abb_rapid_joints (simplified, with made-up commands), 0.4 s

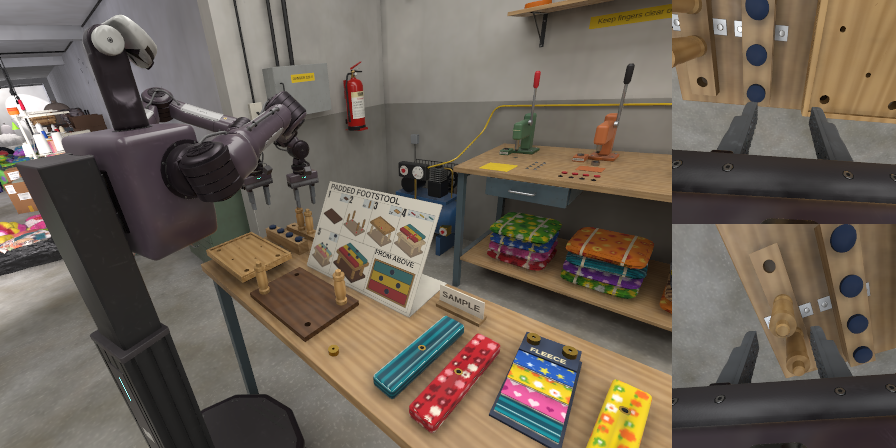R joints 107 -6 -128 56 -65 35 92, 594 -5 153, -1 0 -100, -88 48 0, 50. L joints 119 26 -124 103 -64 20 60, 480 121 173, 0 0 -100, -97 24 0, 50. Torso joints 778. Base. Camera -317 -805 589, 74 54 -41, 55 -83 -10
T_ROB_R: MoveAbsJ [106.8,-5.6,-127.7,55.8,-65.4,35.3,92.3], v10, fine, tool0;
T_ROB_R: g_MoveTo 50.5;
T_ROB_L: MoveAbsJ [119.1,26.0,-124.1,103.3,-64.5,20.3,60.2], v10, fine, tool0;
T_ROB_L: g_MoveTo 50.5;
Set_torso [777.8];
Set_base [0.0,0.0,0.0];

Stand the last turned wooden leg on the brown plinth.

T_ROB_R: MoveAbsJ [98.4,-6.8,-128.2,50.9,-62.8,30.0,91.1], v200, fine, tool0;
T_ROB_L: MoveAbsJ [118.9,26.2,-124.2,103.2,-64.2,20.2,60.0], v10, fine, tool0;
Set_torso [778.9];
